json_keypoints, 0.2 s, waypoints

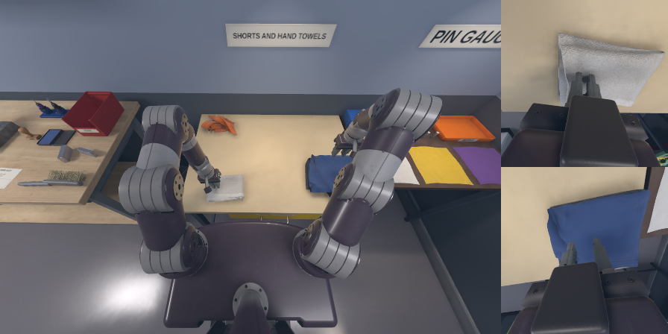R 481 -416 974, 10 -5 -99, 1 -100 5, 34. L 387 176 829, 0 -14 -99, 0 -99 14, 12. Base. Head 0 58. Camera 12 -2 1606, 53 0 -85, 0 -100 0
{"right": {"points": [469.2, -410.5, 1093.0, 481.3, -389.4, 972.4, 481.6, -443.4, 975.1]}, "left": {"points": [387.0, 192.3, 947.4, 387.4, 159.9, 830.8, 387.4, 191.6, 826.3]}, "base": [0.0, 0.0, 0.000], "head": [-0.001, 1.011]}

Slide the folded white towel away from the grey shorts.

{"right": {"points": [469.2, -410.1, 1093.2, 481.2, -389.0, 972.6, 481.6, -443.0, 975.3]}, "left": {"points": [386.4, 209.5, 945.2, 386.9, 177.3, 828.5, 386.8, 209.2, 824.2]}, "base": [-0.2, 0.0, 0.000]}
